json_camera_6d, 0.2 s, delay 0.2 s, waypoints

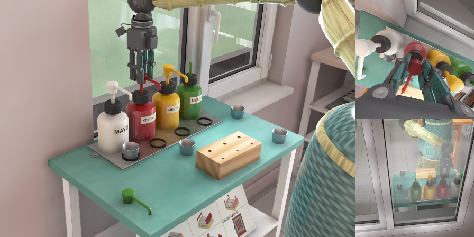R -112 -138 1406, -5 89 46, 62 -34 71, 30. Camera 751, 5 -89 -46
{"arm": {"position": [-0.112, -0.138, 1.406], "rotation": [-0.786, -0.316, 0.532, 0.617, -0.335, 0.712], "gripper": 0.030}}

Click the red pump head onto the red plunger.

{"arm": {"position": [-0.113, -0.137, 1.407], "rotation": [-0.786, -0.322, 0.529, 0.617, -0.340, 0.710], "gripper": 0.046}}
